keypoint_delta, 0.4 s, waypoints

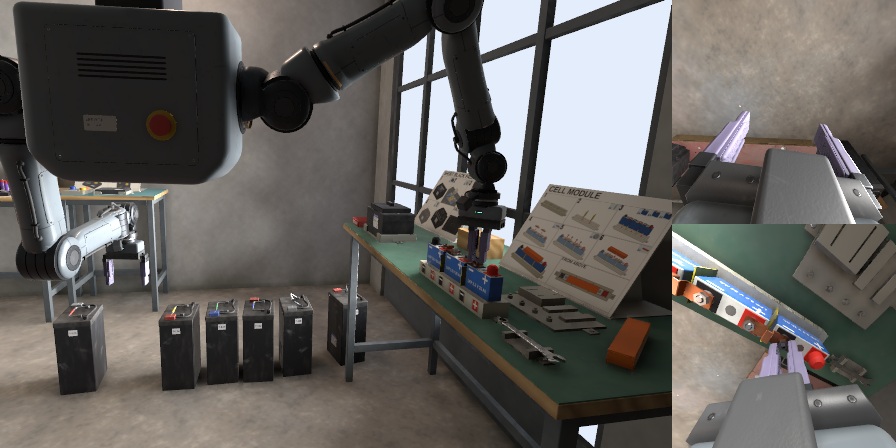R 337 238 906, 0 100 0, 82 0 -58, 14. L -629 424 1187, 0 100 0, 100 0 6, 94. Base. Camera 1175, 1 19 98, 100 -3 0

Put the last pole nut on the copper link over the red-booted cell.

R497502506522500501476500500 L500500500 B500500500
